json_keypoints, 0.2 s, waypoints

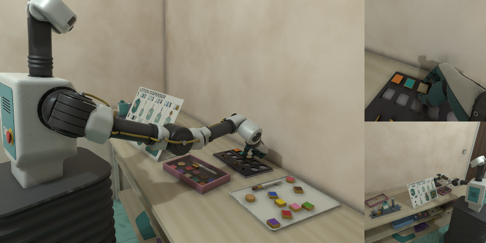R 768 -276 27, 14 47 -87, 95 -31 -1, 20, tips 15 22 124, 15 70 125, 6 45 63, -10 43 56, -22 42 51. Base. Camera -221 -853 534, 67 68 -30, 72 -70 1
{"arm": {"points": [750.9, -332.3, 131.2, 748.7, -269.8, 26.8, 786.9, -282.1, 26.4], "thumb": [14.8, 22.0, 124.0], "index": [14.9, 69.8, 125.0], "middle": [6.4, 44.6, 62.9], "ring": [-10.1, 43.1, 55.7], "little": [-22.0, 42.0, 50.5]}, "base": [0.0, 0.0, 0.000]}

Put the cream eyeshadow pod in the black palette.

{"arm": {"points": [750.1, -332.6, 133.6, 747.1, -269.9, 29.2, 786.7, -282.7, 28.7], "thumb": [14.5, 21.4, 124.1], "index": [14.5, 71.4, 125.2], "middle": [6.4, 44.6, 62.8], "ring": [-10.2, 43.4, 55.6], "little": [-21.6, 42.0, 50.4]}}
